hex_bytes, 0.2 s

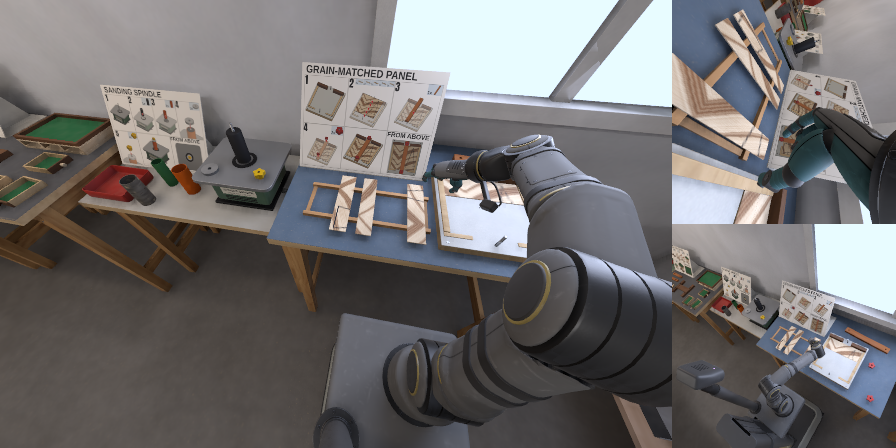R 271 413 435, 18 91 38, -85 -5 52, 40, tips 12 3 104, 13 75 105, 5 37 62. Base. Camera 1371, 0 80 60, 100 0 0

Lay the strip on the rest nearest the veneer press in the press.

8A885F80078F8186847F9800800800800800800800800800800800800
